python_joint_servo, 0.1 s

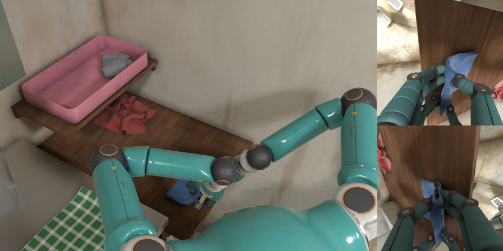R joints 107 61 -107 129 -144 42 78, 456 -53 863, 45 42 -79, -58 -53 -61, 1, tips 0 -13 147, 12 6 147, -12 4 147. L joints 99 30 -82 120 -116 98 151, 387 7 862, 35 13 -93, 69 64 35, 1, tips 0 22 145, 12 4 144, -12 5 144. Torso joints 443. Base. Camera -285 261 1848, 70 -22 -68, -29 -96 2
right.servo_j([1.876, 1.061, -1.869, 2.254, -2.517, 0.740, 1.357])
right.gripper.move(0.001)
right.move_thumb(0.000, -0.013, 0.147)
right.move_index(0.012, 0.006, 0.147)
right.move_middle(-0.012, 0.004, 0.147)
left.servo_j([1.721, 0.531, -1.431, 2.089, -2.029, 1.713, 2.643])
left.gripper.move(0.001)
left.move_thumb(0.000, 0.022, 0.145)
left.move_index(0.012, 0.004, 0.144)
left.move_middle(-0.012, 0.005, 0.144)
torso.move(0.443)
base.move(0.000, 0.000, 0.000)

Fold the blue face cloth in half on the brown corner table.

right.servo_j([1.876, 1.056, -1.867, 2.249, -2.515, 0.740, 1.357])
right.gripper.move(0.007)
right.move_thumb(0.000, -0.018, 0.145)
right.move_index(0.012, 0.017, 0.147)
right.move_middle(-0.012, 0.017, 0.146)
left.servo_j([1.719, 0.539, -1.431, 2.090, -2.030, 1.709, 2.636])
left.gripper.move(0.018)
left.move_thumb(0.000, 0.026, 0.146)
left.move_index(0.012, -0.018, 0.147)
left.move_middle(-0.012, -0.017, 0.147)
